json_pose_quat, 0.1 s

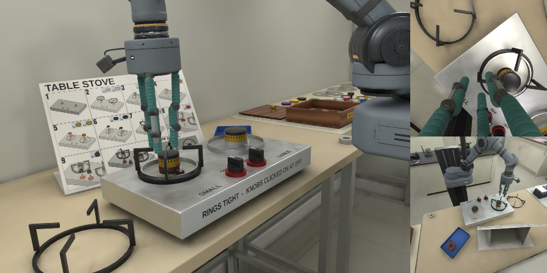R 433 400 163, 0 0 -100, 100 10 -1, 36. Camera -94 811 356, 68 -69 -27, -72 -69 -5
{"arm": {"position": [0.433, 0.400, 0.163], "rotation": [0.000, -0.673, -0.740, 0.003], "gripper": 0.036}}

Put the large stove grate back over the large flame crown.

{"arm": {"position": [0.425, 0.453, 0.156], "rotation": [0.004, -0.656, -0.755, 0.000]}}
